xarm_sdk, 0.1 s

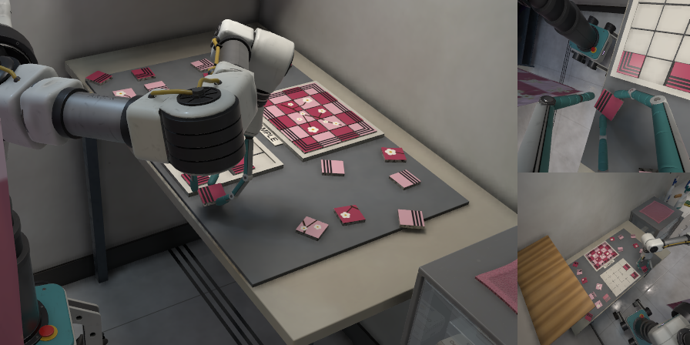R 424 -190 63, -36 2 -93, 93 -4 -36, 48, tips 0 -27 199, 27 14 199, -30 15 200. Base. Camera 87 -1282 922, 30 76 -58, 94 -33 6
arm.set_servo_cartesian([424.1, -190.0, 62.9, -159.1, -0.1, 87.5])
arm.set_gripper_position(234)
arm.move_thumb(0.0, -27.1, 198.8)
arm.move_index(27.4, 14.0, 199.1)
arm.move_middle(-30.0, 15.4, 199.6)
base.move(0.0, 0.0, 0.0)

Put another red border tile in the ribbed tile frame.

arm.set_servo_cartesian([415.5, -129.3, 73.3, -161.0, -0.2, 91.9])
arm.set_gripper_position(163)
arm.move_thumb(0.0, -27.6, 198.8)
arm.move_index(22.3, 13.1, 197.9)
arm.move_middle(-24.5, 14.1, 198.8)
base.move(0.1, 0.1, 0.0)
